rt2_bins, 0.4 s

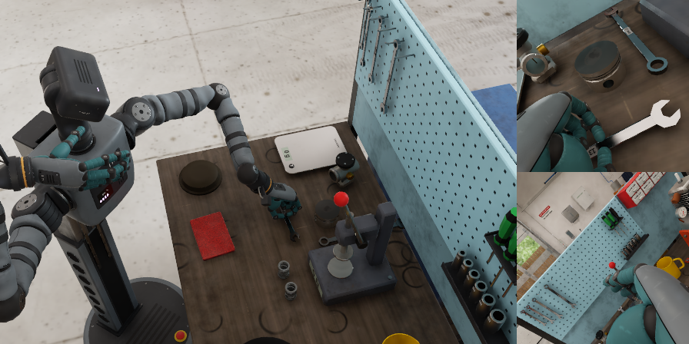R 259 -94 636, 6 98 -18, 100 -7 -4, 96, tips 15 -12 123, 21 106 124, 4 106 125, -13 107 122, -28 104 102. L 458 323 6, 14 -15 -98, -65 -76 3, 1, tips 18 -34 106, 19 -56 107, 7 -44 63, -10 -41 56, -22 -41 51. Camera 921 -593 1481, -33 54 -77, 86 50 -2

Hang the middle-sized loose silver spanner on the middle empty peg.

0 128 128 128 128 128 128 0 128 128 128 128 128 128 128 128 128 128 128 128 128 128 128 127 128 151 128 128 128 255 128 129 128 128 127 129 128 129 130 128 129 130 128 129 131
